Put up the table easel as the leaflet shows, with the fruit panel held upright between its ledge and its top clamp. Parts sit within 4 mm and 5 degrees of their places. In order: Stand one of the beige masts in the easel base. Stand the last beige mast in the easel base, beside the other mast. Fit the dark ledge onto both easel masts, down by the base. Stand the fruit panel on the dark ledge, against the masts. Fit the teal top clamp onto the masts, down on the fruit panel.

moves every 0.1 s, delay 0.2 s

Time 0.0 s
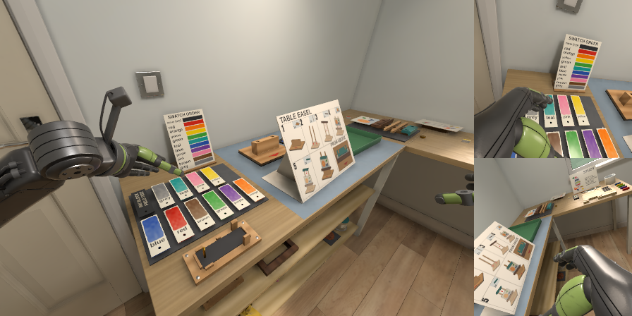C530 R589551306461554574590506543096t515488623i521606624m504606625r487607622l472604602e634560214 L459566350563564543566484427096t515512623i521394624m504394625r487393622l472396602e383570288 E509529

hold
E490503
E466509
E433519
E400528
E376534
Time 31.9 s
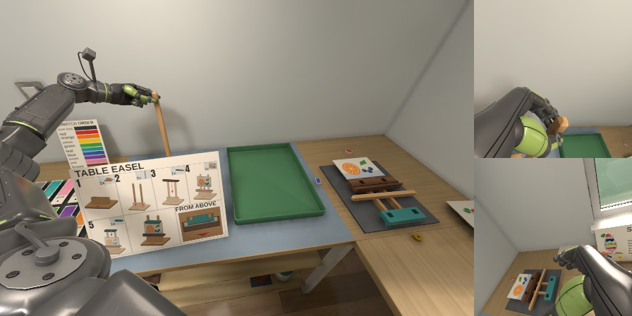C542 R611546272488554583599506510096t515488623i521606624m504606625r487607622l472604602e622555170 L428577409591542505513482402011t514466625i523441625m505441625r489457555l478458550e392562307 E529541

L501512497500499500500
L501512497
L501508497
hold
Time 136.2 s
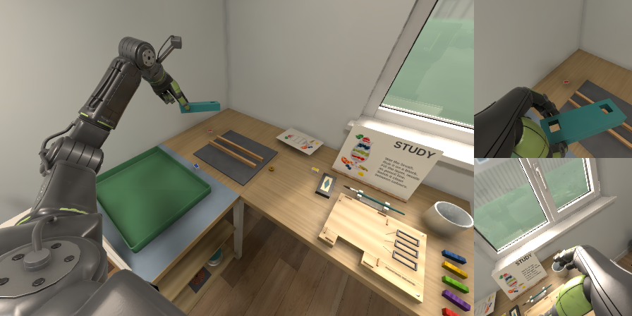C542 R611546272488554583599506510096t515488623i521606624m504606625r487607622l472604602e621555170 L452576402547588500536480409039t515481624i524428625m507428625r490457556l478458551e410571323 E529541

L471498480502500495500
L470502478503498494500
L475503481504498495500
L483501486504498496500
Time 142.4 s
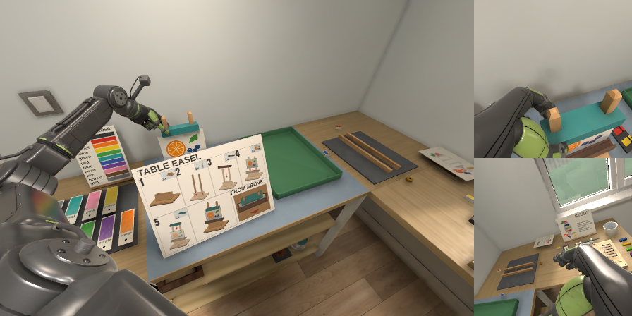C542 R611546272488554583599506510096t515488623i521606624m504606625r487607622l472604602e622555170 L433605404556583502536478410039t515482624i524429625m507429625r490457556l478458551e394574308 E529541

hold
Lm499513497
Lt502477495i499510498m499510498
Lt501492499i500503499m500503499
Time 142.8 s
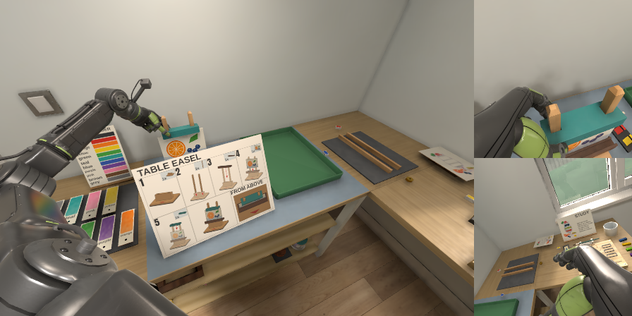C542 R611546272488554583599506510096t515488623i521606624m504606625r487607622l472604602e622555170 L433606403556583502537478410039t515482624i524429625m507429625r490457556l478458551e394574307 E529541

Lt500501500i500499500m500499500
Lt500503500i500497500m501497500
Lt500504500i500495500m500495500
Lt500507500i500489500m500490500r500502504l501502503
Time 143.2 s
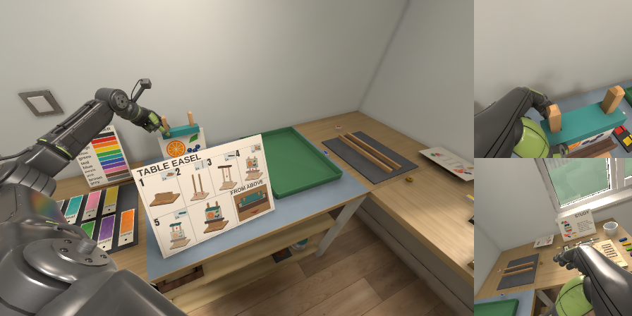C542 R611546272488554583599506510096t515488623i521606624m504606625r487607622l472604602e622555170 L433606404556583502537478410043t515485624i524428625m507427625r490457556l478458551e394574307 E529541

Li500492500r500501503l500501503
Lt500502500r500502507l500501504
Lt500499500r500501504l500501502
Ll501503504
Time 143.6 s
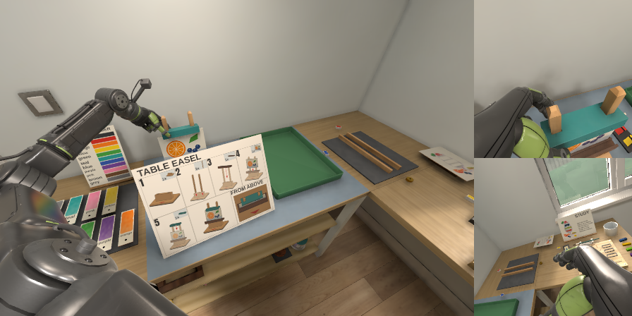C542 R611546272488554583599506510096t515488623i521606624m504606625r487607622l472604602e622555170 L433606404556583502537478410058t515491624i524418625m507418625r490459559l478459554e394574307 E529541

Lr500500502l501502503
Lt500499500r500500502l501501503
Lr500500502
Lr500500502
L499497499r500500502l500500501
L495492498
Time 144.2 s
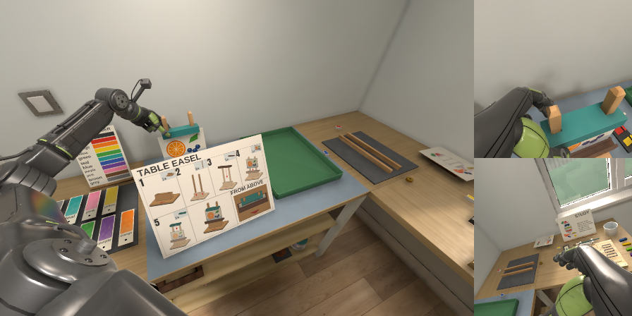C542 R611546272488554583599506510096t515488623i521606624m504606625r487607622l472604602e622555170 L433606404556583502537478410056t515489624i524418625m507418625r490460565l479462558e394574307 E529541

L491485498l500499501
L487478496
L484475494
L485477490e488470489
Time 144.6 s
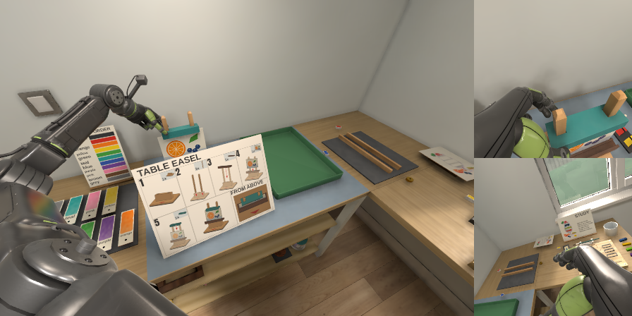C542 R611546272488554583599506510096t515488623i521606624m504606625r487607622l472604602e622555170 L428599403556583502537478410056t515489624i524418625m507418625r490460566l479461560e393572306 E529541

L490481485e483441481
L493485479e487422474
L491488472
L491491469
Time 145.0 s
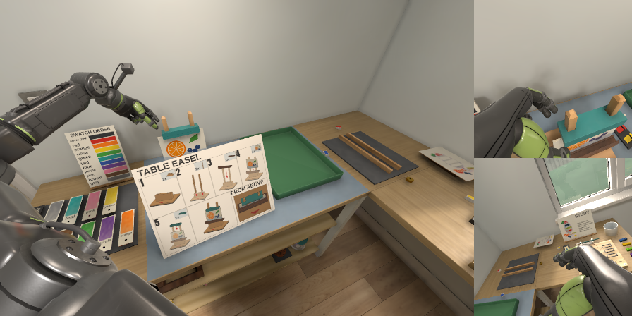C542 R611546272488554583599506510096t515488623i521606624m504606625r487607622l472604602e622555170 L424592396556583502537478410056t515489624i524418625m507418625r490460566l479461560e387550299 E529541

L491491468
L493493471
L495495478
L497497486499500500500
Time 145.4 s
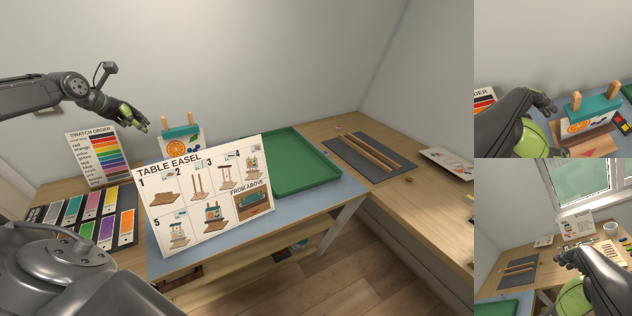C542 R611546272488554583599506510096t515488623i521606624m504606625r487607622l472604602e622555170 L420589384556583503537478410056t515489624i524418625m507418625r490460566l479461560e385534287 E529541

hold
hold
L501499500
hold
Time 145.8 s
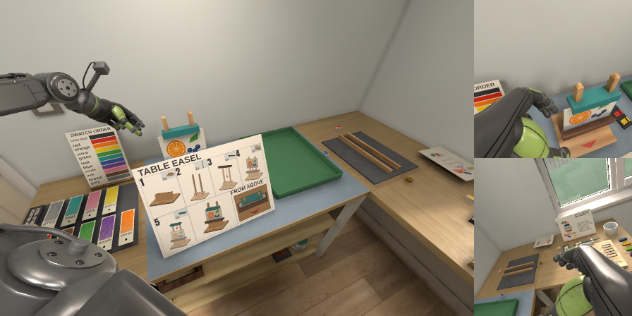C542 R611546272488554583599506510096t515488623i521606624m504606625r487607622l472604602e622555170 L419588382556583502537478410056t515489624i524418625m507418625r490460566l479461560e385532284 E529541

hold
hold
hold
hold
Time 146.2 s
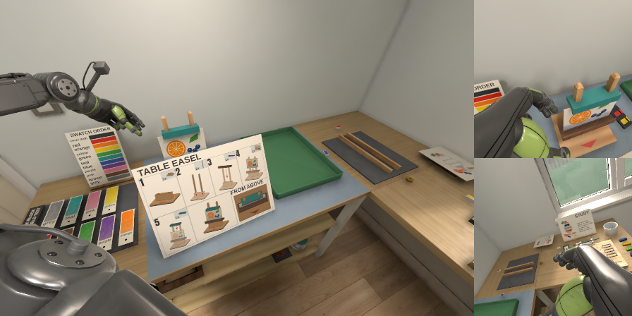C542 R611546272488554583599506510096t515488623i521606624m504606625r487607622l472604602e622555170 L419588382556583502537478410056t515489624i524418625m507418625r490460566l479461560e385532284 E529541

hold
hold
hold
hold
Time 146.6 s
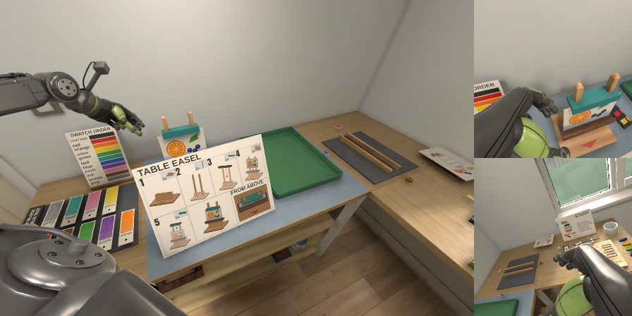C542 R611546272488554583599506510096t515488623i521606624m504606625r487607622l472604602e622555170 L419588382556583502537478410056t515489624i524418625m507418625r490460566l479461560e385532284 E529541

done
